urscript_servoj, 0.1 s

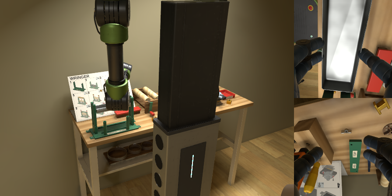R joints 15 -14 112 -45 -77 -88, 423 -400 181, 31 -16 -94, 15 98 -12, 60, tips 0 -39 145, 12 38 146, -12 38 146. L joints -27 1 100 -22 -70 -152, 488 68 172, -5 9 -99, 100 3 -5, 50, tips 0 31 145, 12 -35 147, -12 -36 146. Torso joints 820. Base. Camera -883 571 840, 82 -42 -40, -45 -89 1
servoj([0.2551, -0.2368, 1.9612, -0.7900, -1.3453, -1.5421]) # right
rq_move(134) # right
set_thumb([0.000, -0.039, 0.145]) # right
set_index([0.012, 0.038, 0.146]) # right
set_middle([-0.012, 0.038, 0.146]) # right
servoj([-0.4673, 0.0195, 1.7486, -0.3827, -1.2299, -2.6546]) # left
rq_move(154) # left
set_thumb([0.000, 0.031, 0.145]) # left
set_index([0.012, -0.035, 0.147]) # left
set_middle([-0.012, -0.036, 0.146]) # left
set_torso([0.820])
set_base([0.000, 0.000, 0.0000])

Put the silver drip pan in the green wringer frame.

rq_move(133) # right
servoj([-0.4686, 0.0170, 1.5861, -0.4135, -1.0759, -2.5833]) # left
rq_move(183) # left
set_thumb([0.000, 0.013, 0.140]) # left
set_index([0.012, -0.013, 0.142]) # left
set_middle([-0.012, -0.023, 0.144]) # left
set_base([0.000, 0.000, 0.0001])
